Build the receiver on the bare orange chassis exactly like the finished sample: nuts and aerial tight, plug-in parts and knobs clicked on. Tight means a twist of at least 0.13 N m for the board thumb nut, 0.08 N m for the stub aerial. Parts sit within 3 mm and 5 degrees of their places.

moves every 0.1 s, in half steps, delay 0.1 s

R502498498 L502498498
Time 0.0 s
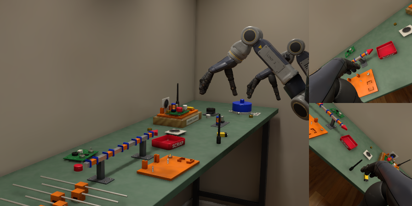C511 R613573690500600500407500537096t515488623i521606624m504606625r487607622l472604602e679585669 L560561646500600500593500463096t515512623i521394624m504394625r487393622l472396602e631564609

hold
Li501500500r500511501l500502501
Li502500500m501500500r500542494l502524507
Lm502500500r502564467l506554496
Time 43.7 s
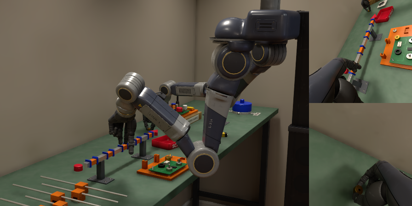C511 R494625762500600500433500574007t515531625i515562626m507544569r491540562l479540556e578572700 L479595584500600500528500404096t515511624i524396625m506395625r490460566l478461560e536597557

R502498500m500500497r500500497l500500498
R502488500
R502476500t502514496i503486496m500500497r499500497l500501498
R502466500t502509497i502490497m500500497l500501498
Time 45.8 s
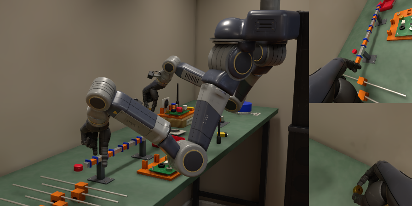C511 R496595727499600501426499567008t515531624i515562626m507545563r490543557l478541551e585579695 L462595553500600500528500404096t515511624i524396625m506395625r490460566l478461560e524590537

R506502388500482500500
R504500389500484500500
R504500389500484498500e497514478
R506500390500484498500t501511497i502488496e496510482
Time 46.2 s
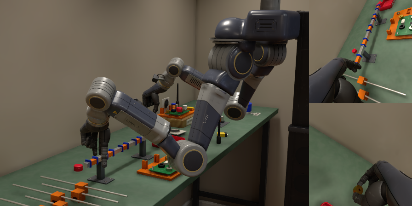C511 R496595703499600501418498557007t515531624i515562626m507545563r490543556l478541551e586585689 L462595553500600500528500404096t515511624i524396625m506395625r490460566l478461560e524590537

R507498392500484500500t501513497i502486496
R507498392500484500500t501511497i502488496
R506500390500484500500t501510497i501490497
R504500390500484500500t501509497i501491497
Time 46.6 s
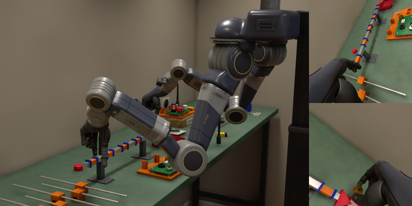C511 R497595679499600502412498547008t515531625i515562626m507545563r490543556l478541551e584587683 L462595553500600500528500404096t515511624i524396625m506395625r490460566l478461560e524590537

R504498390500484500500t501509498i501492498m499500501r500500501l501500501e474500483
R506500390500484500500e470496484
R507500392500484500500t501509498i501491498m500499502e467496481 L502498502
R507498392500484500500t501510497i502489497m500500501e462494478
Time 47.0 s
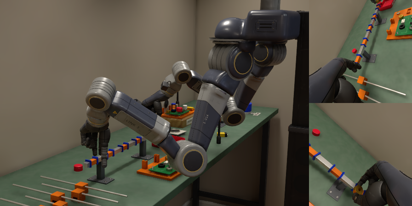C511 R498595654499600502407498536008t515531625i515563626m506545564r490543557l478541552e577587679 L462595553500600500528500404096t515511624i524396625m506395625r490460566l478461560e524590537

R507498392500484500500t501508498i501491497e458490475
R505500392500484500500t501509498i502489497e455488471
R505502392500484500500t501511497i501488496m500500499r500500499e454488467
R507512394498490500500t501510497i501490497l500500499e459490462
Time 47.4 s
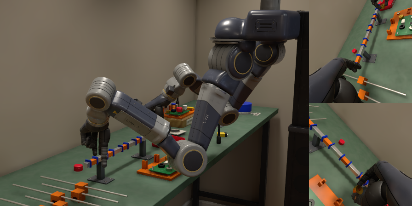C511 R498595630499600503403498524008t515531625i515562626m506545564r490543557l479541552e567584672 L461595553500600500528500404096t515511624i524396625m506395625r490460566l478461560e524590538

R507528400498494500500t501509498i501492498
R506554425m500500501r499500500l500500501
R506576452r500500501l500500501
R503576477t501510497i502490497
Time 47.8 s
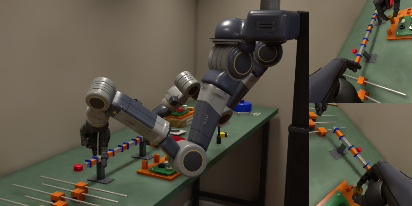C511 R499605610499600503402498520008t516531625i515563626m507545564r490543557l478541552e565586665 L461595553500600500528500404096t515511624i524396625m506395625r490460566l478461560e524590538

R503560493t501511497i502488497m500500499r500500499
R502534502t501513496i502487496l500500499
Rt501511497i501488497
Rt501508498i501491498
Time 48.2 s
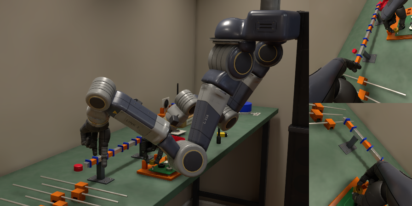C511 R499616609499600502402498520007t516531625i515562626m507545563r490543557l478541552e569588664 L462595553500600500528500404096t515511624i524396625m506395625r490460566l478461560e524590538

Rm500500501r500500501l501500500
Rl501500501
Ri501491497
R503498503
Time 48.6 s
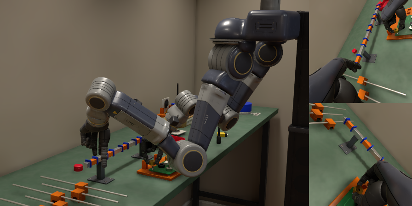C511 R499615609499600502402498520008t516531625i515563627m507545564r490542557l478541552e569588664 L461595553500600500528500404096t515511624i524396625m506395625r490460566l478461560e524590538

L503498503
hold
R504498501
hold
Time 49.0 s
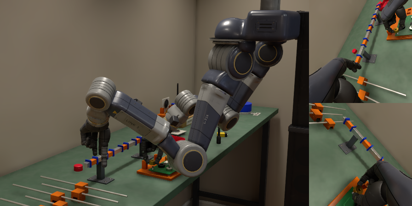C511 R499615609499600502402498520008t516531625i515563626m507545564r490543557l478541552e569588664 L461595553500600500528500404096t515511624i524396625m506395625r490460566l478461560e524590538

hold
R502500502
R504500501498500500500
R505502503498500498500
R504504501
R502508502
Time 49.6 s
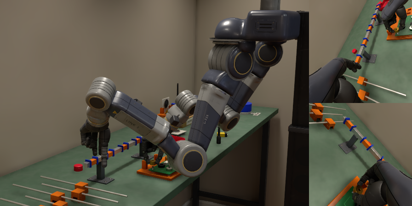C511 R499616609499600501402499520008t516531625i515563626m507545564r490543557l478541552e570589665 L462595553500600500528500404096t515511624i524396625m506395625r490460566l478461560e524590538

R502510500
R502510502e501498504
R504510501e501498506
R502508502
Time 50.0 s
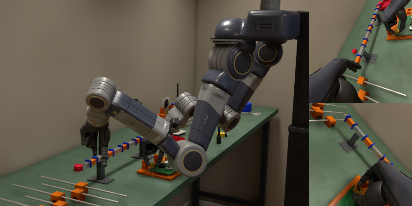C511 R499618609499600501402499520008t516531625i515563626m507545564r490543557l478541552e571589665 L461595553500600500528500404096t515511624i524396625m506395625r490460566l478461560e524590538

R502506502
Rt499508498m500500501
hold
Rt499509497i501490497
Rt500511497i502488497m500500499
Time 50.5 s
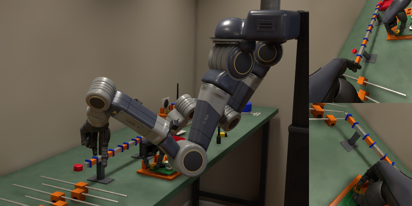C511 R499619609499600501402499520008t516531624i515563626m507545564r490543557l478541552e571589665 L461595553500600500528500404096t515511624i524396625m506395625r490460566l478461560e524590538

Rr500500499l500500499 Li499500500m500503500
Rm500500498 Li497499500m499519497
Lt500501499i494499499m498546482
Li493499499m500555459
Lt500502500i494498499m501540455
Lm502516467
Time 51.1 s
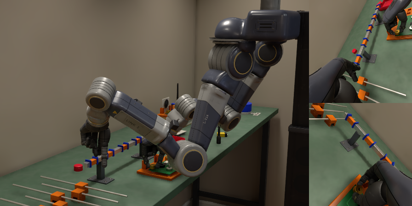C511 R499619609499600501402499520008t516531625i515562626m507545563r490542557l478541551e571589665 L461595553500600500528500404073t515511623i517398625m505449598r490460566l478461560e524590538

hold
Lm500501495
hold
Rt499512497i502486496r500501499
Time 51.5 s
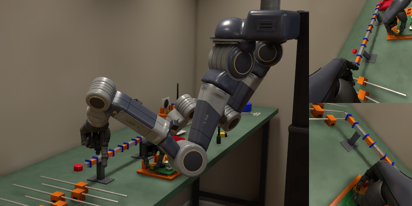C511 R499619609499600501402499520007t516531625i515562626m507545563r490543556l478541551e571589665 L461595553500600500528500404072t515512623i515394624m506457574r490460566l478461560e524590538

Rt499513496i502485495
Rt499515495i502484494
Rt500516495i503483494
R504500501
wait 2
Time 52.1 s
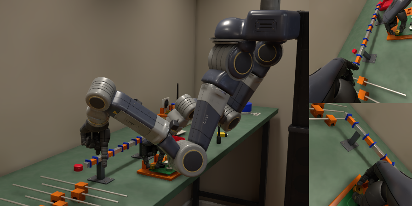C511 R499619609499600501402499520007t516531624i516562626m507545563r490543556l478541551e571589665 L461595553500600500528500404072t515512623i515394624m506457574r490460566l478461560e524590538

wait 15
Rt500512497i501487496 Lt500490502i500504502
Rt500504499i500496499 Lt500482502i500512502
Rt500499500i500501500 Li500511501
Rt500498500i500502500 Lt500488500i500510500
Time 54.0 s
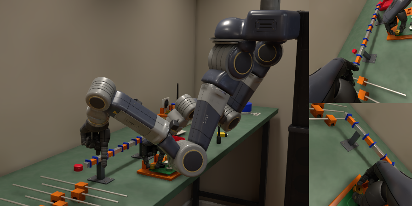C511 R499619609499600501402499520008t516531625i516563626m507545563r490543556l478541551e571589665 L461595553500600500528500404056t515501625i515403626m506457574r490460566l478461560e524590538

Rt500497500i500503500 Lt500489500
Rt500496500i500503500 Lt500487500i500508499
Rt500494500i500507499m500499505r500498503l500499501 Lt500486500i500511500
Rt499495500i499505499m500498507l501498505 Lt500489500i500512500
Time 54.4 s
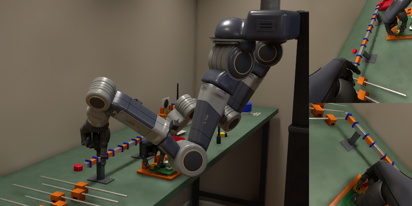C511 R500620609499600501402499520013t516527625i516567626m507545563r490543556l478541551e571589665 L462595553500600500528500404036t515486625i515413625m506457574r490460566l478461560e524590538

Rm500498508r500498507l500499504 Li500512500
Ri499500500m500500506r500500504l500499503 Lt500499500i500511500
Rm500501504r500499503l500500502 Lt500499500i500505500
Rm500500502r500500502 Lt500501500i500501500
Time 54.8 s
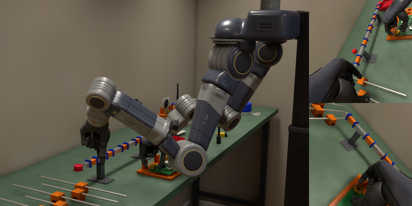C511 R500619609499600501402499520019t515523625i515571625m507543572r490541562l478540555e571589665 L462595553500600500528500404021t515478625i515427626m506457574r490460566l478461560e524590538

Rm499500502l501500502 Lt500492498i500507498m500500499r500500499l501500499
Rr500500502 Lt500499500i500502500m500499500r499500500l501500500
Rr500500502l500500502 Lt500492499i500508499m500500499r500500499l500500499
Rl500500502 Lt500503501i500499501m500500501r500500501l500500501
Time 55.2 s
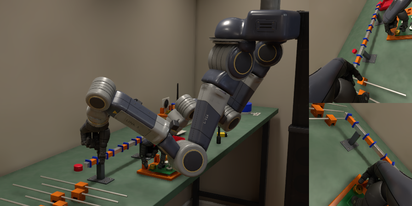C511 R500619609499600501402499520019t515523625i515571625m506543574r490541565l478539558e571589665 L461595553500600500528500404014t515473624i515432625m506457573r490460566l479461559e524590538

Rr500500502 Lm500500501
hold
R502494502 Lt500502500
R503470503
R506446507500498500500 L505498503
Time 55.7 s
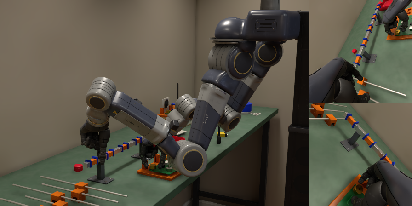C511 R500618609500600501402499520019t515523625i515571625m506543574r490541566l478539559e570588665 L462595553500600500528500404018t515477625i516430626m506457574r490460567l479461560e524590538

R517450521500490500500 L517504521e516506497
R526470535500480500500 L532510544500502500500e532514495
R527488539500470500500 L545514564500504500500e541518507
R524498536500464500500 L552516577500504500500r500500499e544522525
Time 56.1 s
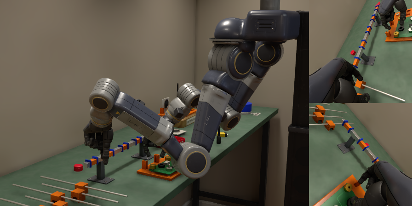C511 R503610614499600501400499509019t515523625i515571625m506543574r490541566l478539559e576590670 L466597560500600500527500404018t515477625i516430626m506457574r490460567l479461560e530592538

R521502532500464500500 L555518580500504500500e547522535
R521504530500464500500 L554520578500504500500e549522536
R521502530500464500500 L554520578500504500500
R523502530500462498500e540502524 L555520580502504500500
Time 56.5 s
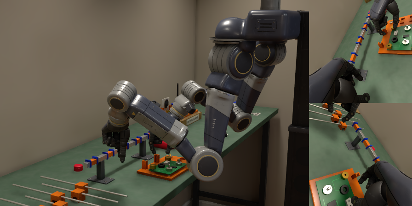C511 R508610621499600501402499482019t515523625i515571625m506543574r490541566l478539559e588592674 L477601577500600500525500403018t515477624i516430626m506457574r490460566l479461560e541597546

R523502530500462498500e534498525 L555520580502504500500
R521504530500464500500e532496524 L555520580500504500500
R521504530500464500500 L554522578500504502500
R521502532500462500500 L554526576500504502500
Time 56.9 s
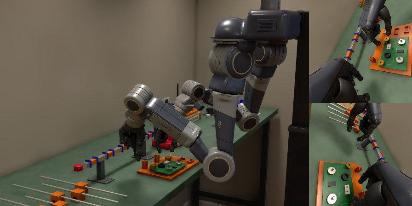C511 R512611628499600500411499455019t515523625i515571625m506543574r490541566l478539559e595592680 L489606595500600500521500402018t515477624i516430626m506457574r490460566l479461560e552599552

R521502532500462500500 L548536569
R521504530500464498500 L540546559
R524508534500468498500 L526550535
R526516535500472500500 L511546512
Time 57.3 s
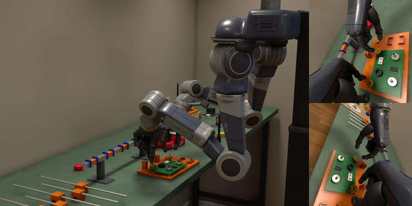C511 R517612635500600500427500432019t515523625i515571625m506543574r490541566l478539559e599589685 L499615609500600500520500402018t515477624i516430626m506457574r490460566l479461560e564599556

R521532528500484500500 L504528501
R512540516
R505528505
R502508500502500500500
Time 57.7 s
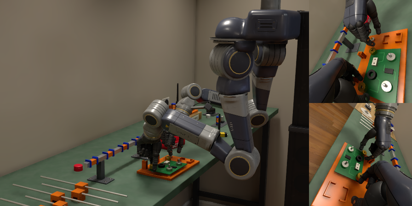C511 R520619640500600499434499425019t515523625i515571625m506543574r490541566l478539559e605590684 L500620610500600500520500402018t515477624i516430626m506457574r490460566l479461560e566598556

R502500500
R502500500
hold
hold
L500498498
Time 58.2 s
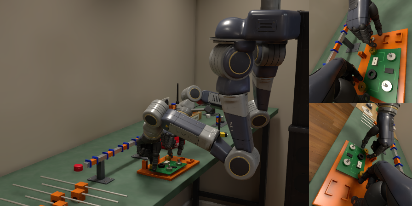C511 R520619641500600500434500425019t515523625i515570625m506543574r490541566l478539559e605590684 L500620610500600500520500402018t515477624i516430626m506457574r490460566l479461560e566598556

R502500498 L499500496
hold
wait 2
Rt500506500i500495500
hold
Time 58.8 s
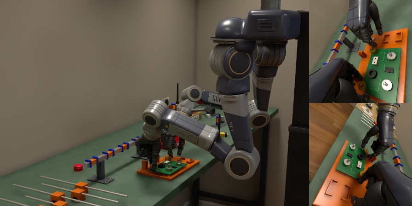C511 R520619640500600500434500425018t515523625i515570625m506543574r490541566l478539559e605590684 L499620609500600500520500402018t515477624i516430626m506457574r490460566l479461560e566598556

Ri500495500
Rt500501500i500499500
R500500500t500505499i500494499m500501499r500500499
Rt500502500i500497500m500501500
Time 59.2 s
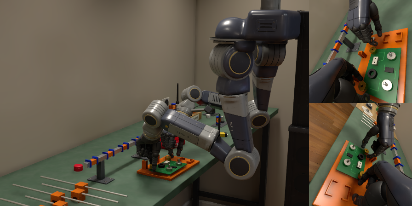C511 R520619640500600500434500425011t515529625i515566626m506543574r490541566l478539559e605590684 L499620609500600500520500402018t515477624i516430626m506457574r490460566l479461560e566598556

Rt500504499i500495499
Rt499500500i500500501
R502504498r500500501
R502512498t500499500i500501500
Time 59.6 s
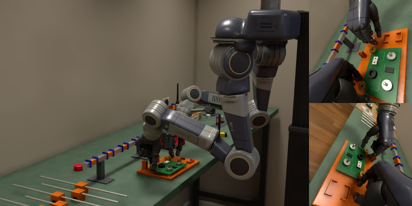C511 R520620640500600500434500425006t515532624i515563626m506544574r490541566l478539559e605590684 L499620609500600500520500402018t515477624i516430626m506457574r490460566l479461560e566598556

R502512498
R502506500
hold
hold
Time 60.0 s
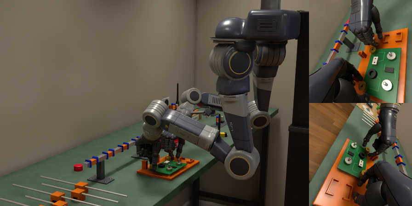C511 R520622640500600500434500425007t515531624i516562625m506544574r490541566l478539559e606591683 L499620609500600500520500402018t515477624i516430626m506457574r490460566l479461560e566598556

hold
R502498498
hold
R502498498
R502498498
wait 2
R502502498
R502508498
R502512500
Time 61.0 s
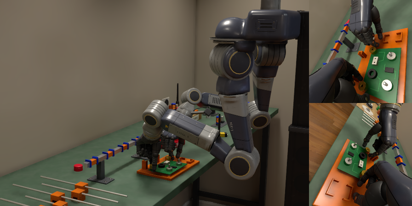C511 R520622640500600500434500425006t515531624i516561625m506544574r490541566l478539559e606591683 L499620609500600500520500402018t515477624i516430626m506457574r490460566l479461560e566598556

R502514500
R502516498
R502522498t500505499i500496499m500499499r500500498l501500499
R502524500t501511497i501491497m500500497r500500497l501500497
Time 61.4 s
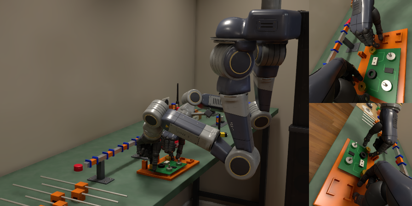C511 R520623640499600500433499425006t515532624i516561625m506544574r490541566l479539559e607591682 L500620609500600500520500402018t515477624i516430626m506457574r490460566l479461560e566598556

R500526502t502513496i502488496
Rt502512497m500500497r500500497
Rm500500497r500500497l500500498
Ri500499500m500500497l500500498
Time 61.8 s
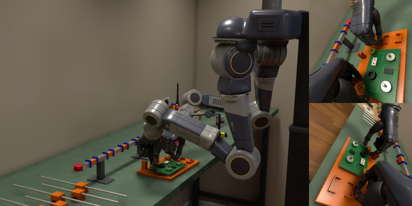C511 R520623640500600500434500425000t516540621i517551622m506544570r490540562l479539556e606591682 L500620610500600500520500402018t515477624i516430626m506457574r490460566l479461560e566598556

R499520496t500504500m500500497r500500497l500501498
Rt500503500m500500497r500500497l501501498
R502522498t500501501i500501501m500500497l500501498 L500498498
R500524498t500499502i499504502m500500497r500501497l500501498 L497498497
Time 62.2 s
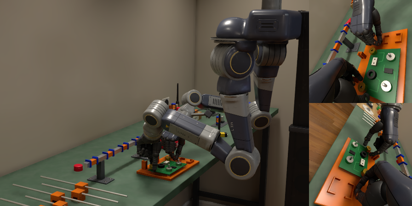C511 R520623640499600500434500425000t515541621i517551622m506544567r491540559l479541553e607591682 L500620609500600500520500402018t515477624i516430626m506457574r490460566l479461560e566598556

R500526498t500497502i499505502m500500497 L497498495500500498500
Rt500496502i499506502m500500499r499502499 L497500497
Rt500495502i499507502m500500502r499501502l500499501
Rt500494502m500500503r500500503l500499502
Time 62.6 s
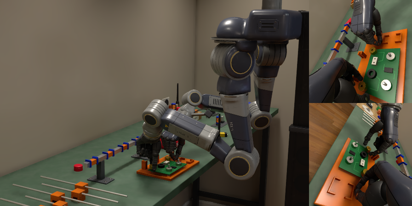C511 R520623640499600500434499425000t515540621i517553622m506544565r490542558l479541552e606591682 L499619609500600500520500402018t515477624i516430626m506457574r490460566l479461560e565598556

Ri499507502m500500504r500499503l500499503
Rt500494502m500500503r500499503l501499503
Ri499508503m500499503
Rt500494503r500500502l501500502 L496500499
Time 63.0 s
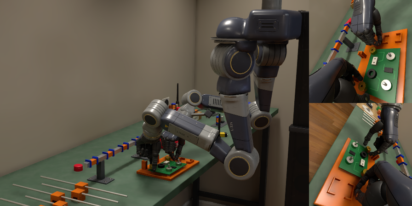C511 R520623640499600500434499425000t515539621i517553622m506544569r490541562l479539556e606591682 L499619609500600500520500402018t515477624i516430626m506457574r490460566l479461560e565598556

Rt500496502i499505502m500500501l500500501
Rm500500499r500500499l500501500 L498502500
Ri499506502l500500499
Rt500495502r500500499
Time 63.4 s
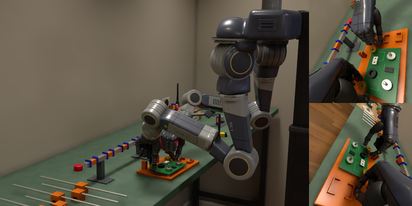C511 R520623640499600500434499425000t515539621i517553622m506543569r490541562l479540556e606591682 L499620609500600500520500402018t515477624i516430626m506457574r490460566l479461560e565598556

Rt500494503i499507503m500500501 Lt500495500i499504500
Rr500500501l500500501 L498500498i500505500
Ri498508503 Lt500495500i500506500
Rm500500501r500500502 Lt500495500i500506500
Rt500493502m500500501l501500501 Lt500496500i500506500
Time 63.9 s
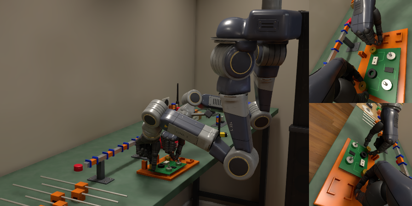C511 R520623640499600500434499425000t515540622i517553623m506543570r490541562l478540557e606591682 L499619609500600500520500402011t515472624i515435626m506457574r490460566l479461560e565598556

Lt500496500i500501500
Rm500500501 Lt500498499i501505498l500500499
Rm500500501 Lt500493498i501509497m500500498r500500499l500500498
Rl500500501 Lt501489497i502514496m500500497r500500497l501500497
Rr500499501 Lt501488496i502515495
Li502514496m500500497r500500497l501499497
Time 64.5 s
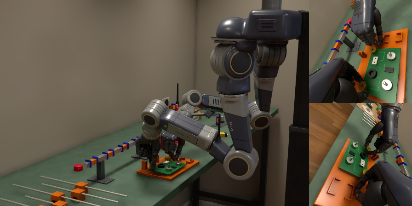C511 R520623640499600500434499425000t515539621i517552623m506543572r490541564l479540558e606591682 L499620609500600500520500402007t515469624i515437626m506456572r490460564l479461558e565598556

Lm500500497r500500497
Lm500500497l500500498
Lm500500497r500500497l500500498
hold
Lm500500497r500500497l500499498
